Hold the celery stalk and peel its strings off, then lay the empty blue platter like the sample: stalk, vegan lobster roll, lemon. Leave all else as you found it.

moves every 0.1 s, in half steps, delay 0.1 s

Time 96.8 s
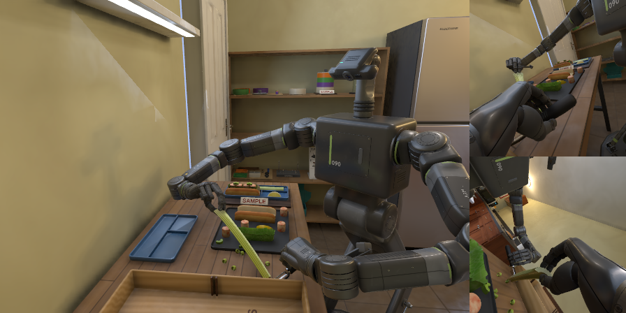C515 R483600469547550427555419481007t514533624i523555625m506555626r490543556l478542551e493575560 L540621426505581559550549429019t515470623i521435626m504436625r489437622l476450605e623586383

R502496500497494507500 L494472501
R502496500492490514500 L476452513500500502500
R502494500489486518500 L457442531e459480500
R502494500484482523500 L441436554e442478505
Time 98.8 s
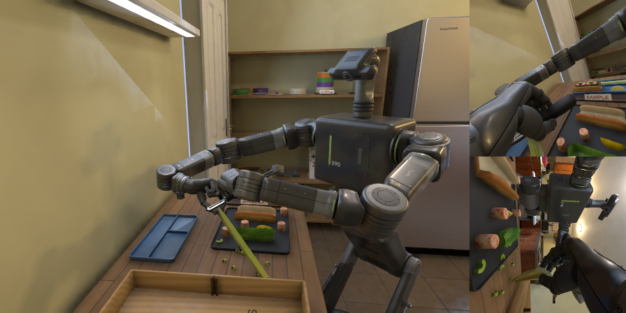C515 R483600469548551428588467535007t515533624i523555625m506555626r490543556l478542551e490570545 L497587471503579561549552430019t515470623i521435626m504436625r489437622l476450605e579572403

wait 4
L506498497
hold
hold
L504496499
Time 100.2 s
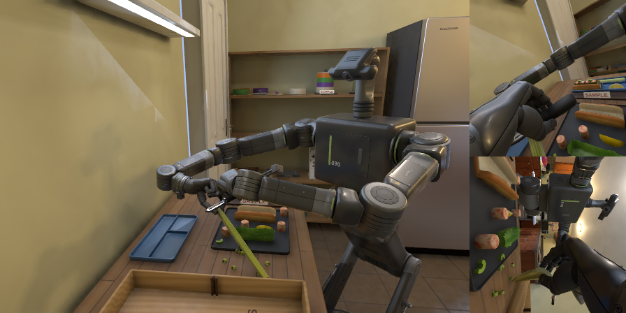C515 R482600469548551428588467535007t515533624i523555625m506555626r490543556l478542551e490570545 L497588471505581558548549428019t515470623i521435626m504436625r489437622l476450605e578571403

L542542462e539520468
L554548451
L559552444
L561550444
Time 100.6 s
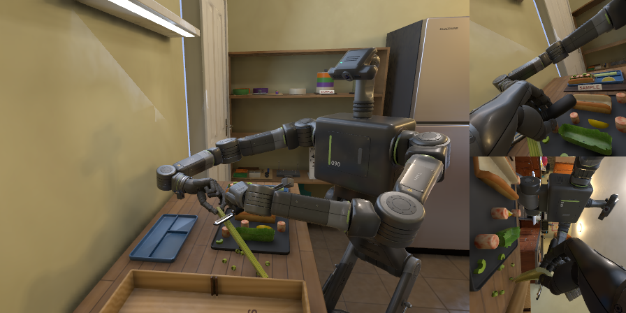C515 R483600469548551428588467535007t515533624i523555625m506555626r490543556l478542551e490570545 L507598461505581558549549428019t515470623i521435626m504436625r489437622l476450605e588577396

L558546442
L558542442
L558542440e556516473
L559540438
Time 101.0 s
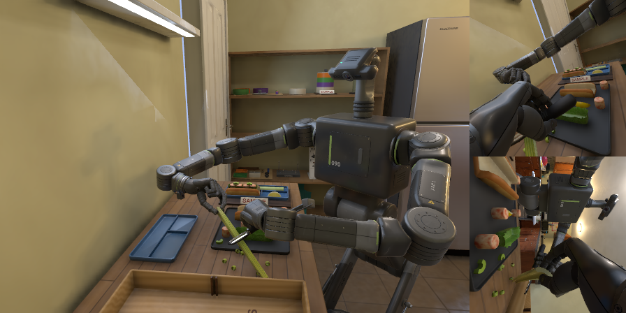C515 R483600469548551428588467535007t515533624i523555625m506555626r490543556l478542551e490570545 L516606451504581558549549428019t515470623i521435626m504436625r489437622l476450605e597581391

L557538438
L559538436
L559536436
L557534436e550504484
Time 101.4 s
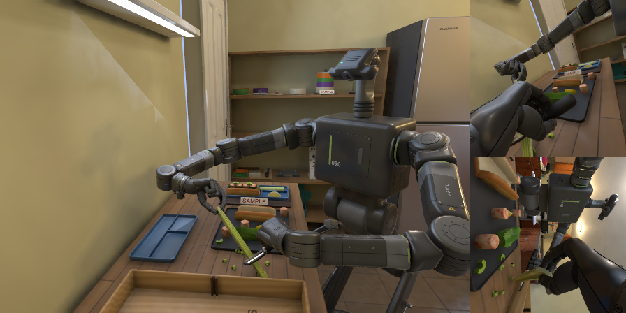C515 R483600469548551428588467535007t515533624i523555625m506555626r490543556l478542551e491570545 L529615437504581558549549428019t515470623i521435626m504436625r489437622l476450605e612585386

L547528448
L537522458
L529516470
L521512474
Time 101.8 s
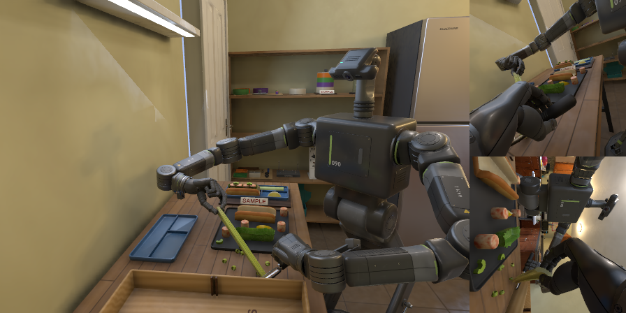C515 R483600469548551428588467535007t515533624i523555625m506555626r490543556l478542551e491570545 L536621428505581558549549428019t515470623i521435626m504436625r489437622l476450605e619586384

L516498475498502500500
L511484473
L507482482
hold
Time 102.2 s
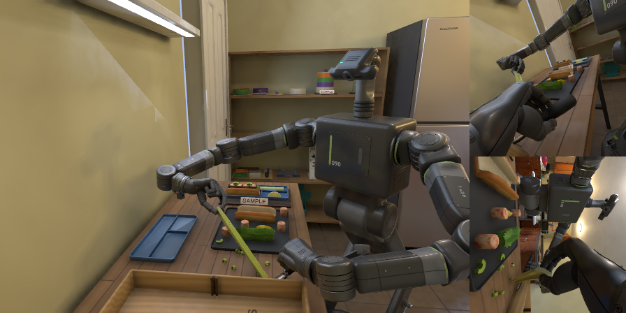C515 R483600469548551428588467535007t515533624i523555625m506555626r490543556l478542551e491570545 L538620423505581558548549427019t515470623i521435626m504436625r489437622l476450605e620585383

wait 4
L500498502
hold
hold
hold
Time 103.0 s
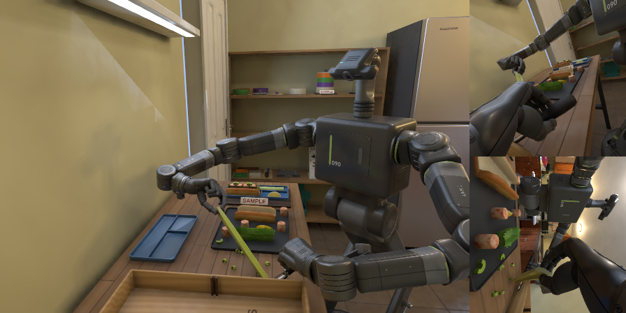C515 R483600469548551429588467535007t515533624i523555625m506555626r490543556l478542551e491570545 L538619423505581558548549427019t515470623i521435626m504436625r489437622l476450605e620585383

L496486503
L489474508
L472458526e475484499
L458450545e460482504
L442442560502500502500e443482511
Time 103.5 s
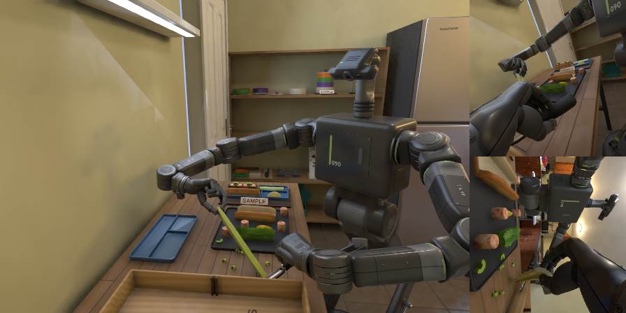C515 R483600469548551429588467535007t515533624i523555625m506555626r490543556l478542551e490570545 L534614426505581558548549427019t515470623i521435626m504436625r489437622l476450605e616582383

L436440569e434482517
L431440574e427482522
L431438576e423478525
L431438574502500502500e422476531
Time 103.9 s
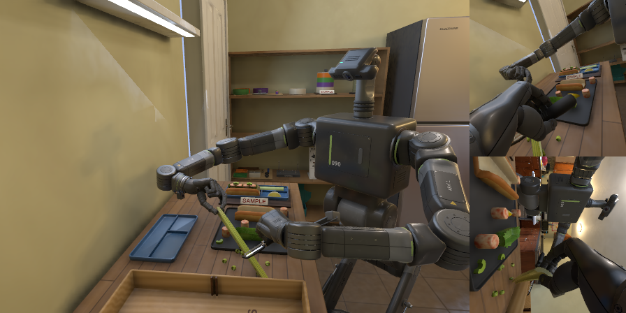C515 R483600469548551429588467535007t515533624i523555625m506555626r490543556l478542551e491570545 L521603440505581559548550427019t515470623i521435626m504436625r489437622l476450605e602578387

L433440574e423474535
L433440574e422472541
L435442575500500502500e421472547
L440452572e432472548
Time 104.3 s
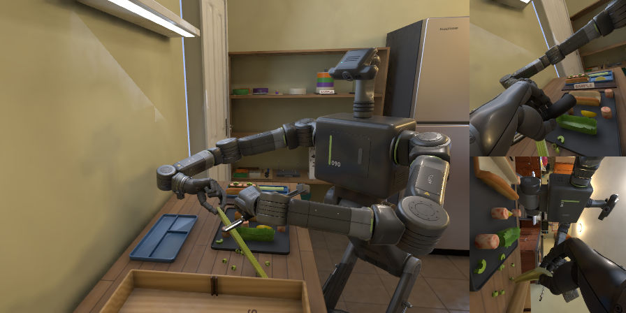C515 R483600469548551429588467535007t515533624i523555625m506555626r490543556l478542551e490570545 L507591455505580559547550428019t515470623i521435626m504436625r489437622l476450605e587573395

L450466571e441478546
L466480555e458486536
L483492538e474496525
L494502522502500502500e487502515
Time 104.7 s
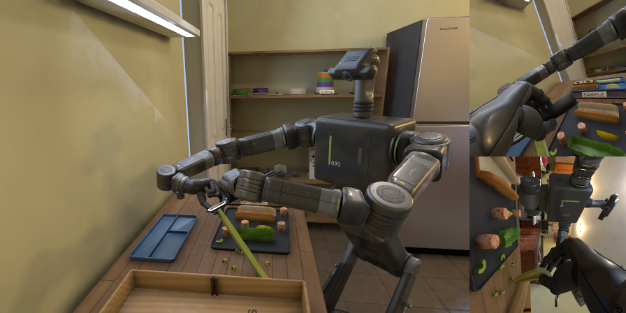C515 R482600469548551428588467535007t515533624i523555625m506555626r490543556l478542551e490570545 L498586468505580559547551428019t515470623i521435626m504436625r489437622l476450605e578570403

L501508514e494506509
Le495504505
hold
L502498500
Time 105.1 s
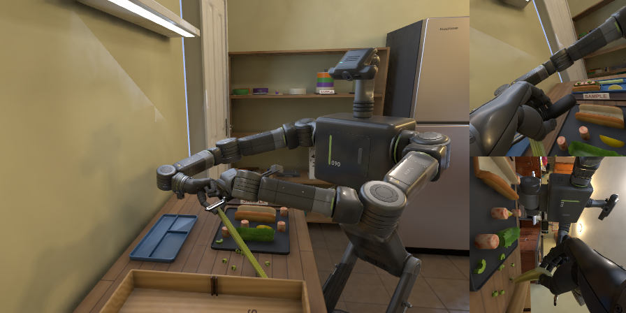C515 R483600469548551428588467535007t515533624i523555625m506555626r490543556l478542551e491570545 L497587470505580560546552428019t515470623i521435626m504436625r489437622l476450605e578570403

hold
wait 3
L506498499
hold
hold
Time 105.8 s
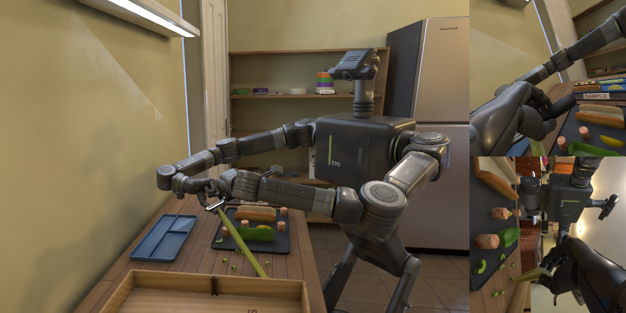C515 R482600469548551428588467535007t515533624i523555625m506555626r490543556l478542551e490570545 L497587470505580560546552428019t515470623i521435626m504436625r489437622l476450605e578570403

hold
L500498500496500499500
L500502498493500497500
L512512490
L526528477
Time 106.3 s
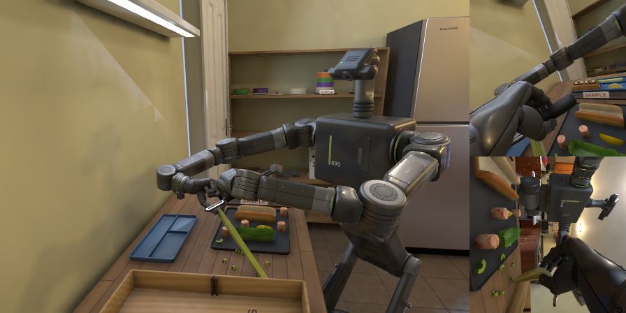C515 R482600469548551428588467535007t515533624i523555625m506555626r490543556l478542551e490570545 L497588470505581558547549427019t515470623i521435626m504436625r489437622l476450605e578570403

L543542459
L553550449
L559550444
L559548444e558528464
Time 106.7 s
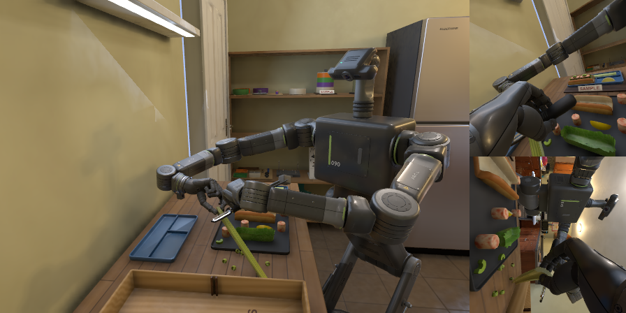C515 R482600469548551428588467535007t515533624i523555625m506555626r490543556l478542551e490570545 L504595463505581558547549427019t515470623i521435626m504436625r489437622l476450605e585575398

L558546442e559522466
L560544440e559518468
L557542438
L557540436
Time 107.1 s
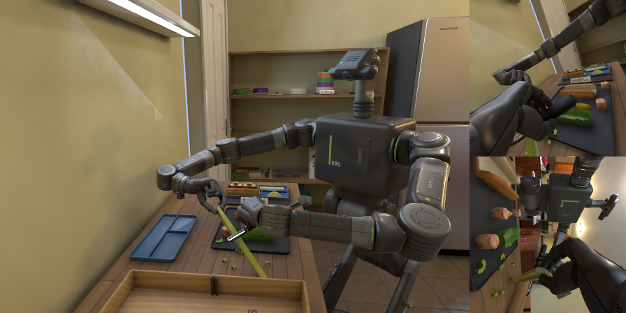C515 R482600469548551428588467535007t515533624i523555625m506555626r490543556l478542551e491570545 L516606450505581558547549427019t515470623i521435626m504436625r489437622l476450605e599581390

L557538436
L557538434
L557538434e554506482
L557534434
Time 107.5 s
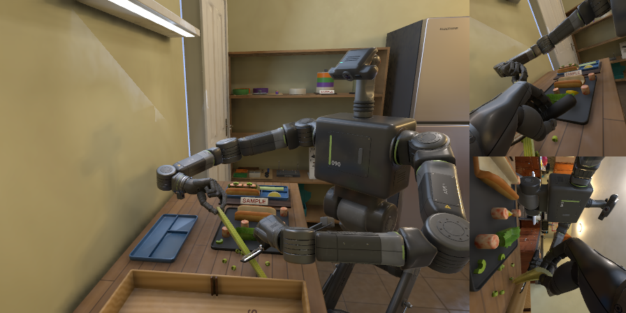C515 R483600469548551428588467535007t515533624i523555625m506555626r490543556l478542551e491570545 L525613439505581558547549427019t515470623i521435626m504436625r489437622l476450605e608584387

L546526444
L537520458
L527516470
L521512474
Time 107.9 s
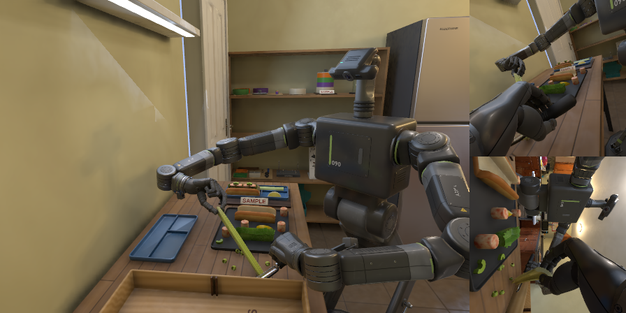C515 R483600469548551428588467535007t515533624i523555625m506555626r490543556l478542551e491570545 L535619427505581558547549427019t515470623i521435626m504436625r489437622l476450605e617585384

L516498475
L511484473
L507482482498500500500
hold
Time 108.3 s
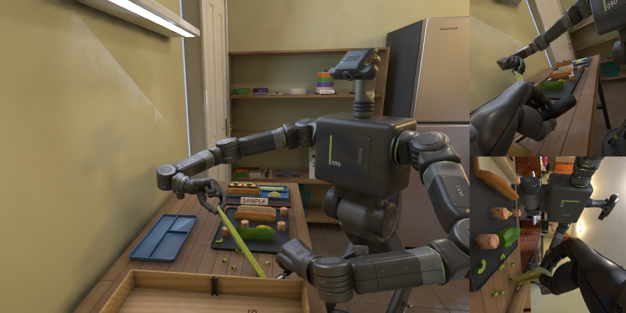C515 R483600469548551428588467535007t515533624i523555625m506555626r490543556l478542551e491570545 L537619422505581558547549427019t515470623i522435626m504436626r489436622l476450605e619584383

hold
hold
hold
L496486501
L489474506
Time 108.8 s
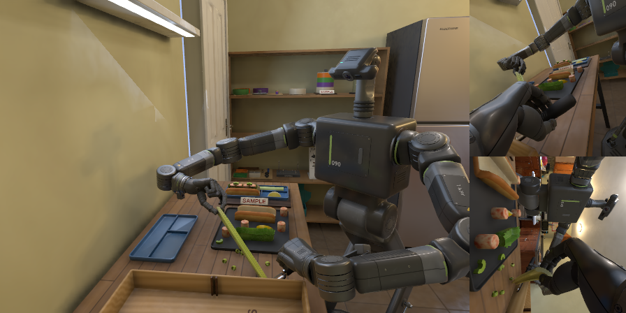C515 R483600469548551428588467535007t515533624i523555625m506555626r490543556l478542551e491570545 L537619421506582557547549426019t515470623i522435626m504436626r489436622l476450605e619584383

L472458524e475482499
L458450545e462480503
L443442564e447482510
L437442573502500502500e436484518
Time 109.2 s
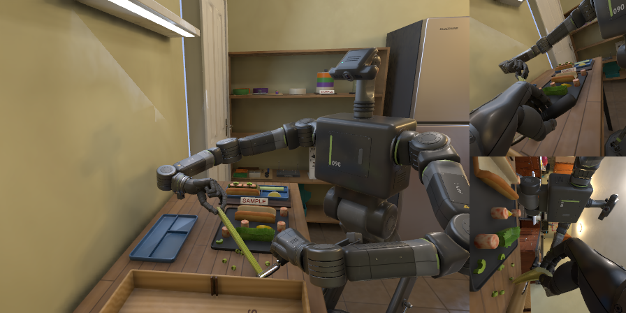C515 R483600469548551429588467535007t515533624i523555625m506555626r490543556l478542551e491570545 L531611427506582557547549426019t515470623i522435626m504436626r489437622l476450605e612580384

L433440576e431482521
L433440576502500502500e428478526
L433440576e426476530
L433440576e424474537
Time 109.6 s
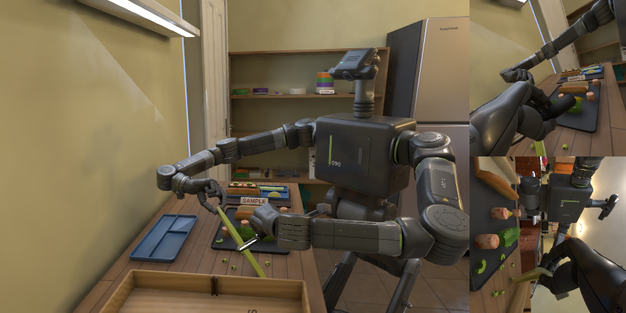C515 R483600469548551429588467535007t515533624i523555625m506555626r490543556l478542551e491570545 L519601440505581558547550427019t515470623i522435626m504436626r489437622l476450605e601577387

L433440576502500502500e422470541
L435442575
L443454574
L453466572500500502500
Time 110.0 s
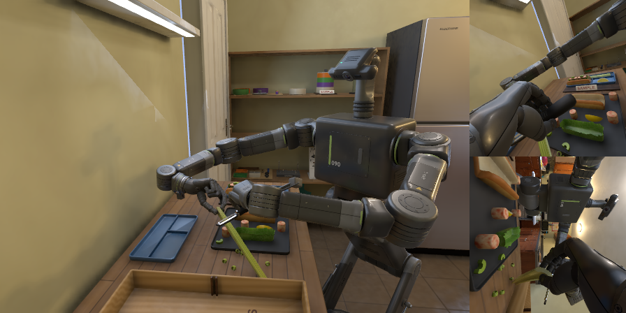C515 R482600469548551428588467535007t515533624i523555625m506555626r490543556l478542551e490570545 L504588457506580559546550427019t515470623i522435626m504436626r489437622l476450605e583570398

L468480557
L481490538
L492500522
L499508515
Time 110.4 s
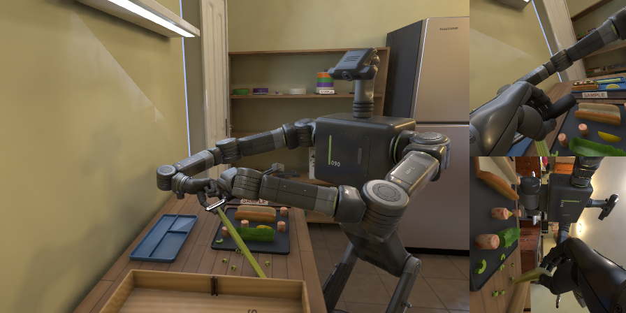C515 R482600469548551428588467535007t515533624i523555625m506555626r490543556l478542551e491570545 L497585468505581559546551427019t515470623i522435626m504436626r489437622l476450605e578570404

hold
hold
hold
L505502503498498500500
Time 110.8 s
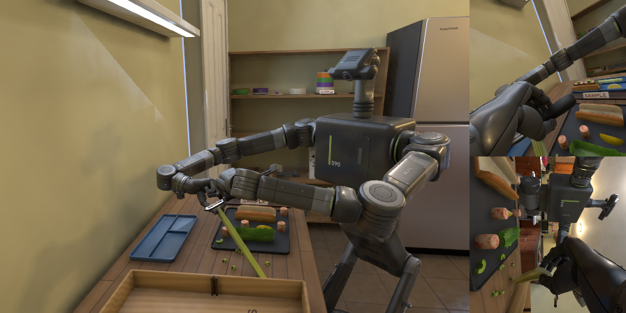C515 R482600469548551428588467535007t515533624i523555625m506555626r490543556l478542551e490570545 L497586469505581559546551427019t515470623i522435626m504436626r489437622l476450605e577570404

L503506506496498499500
L503506504
L502500502498500500500e498490500
Rt501513496 L504498499
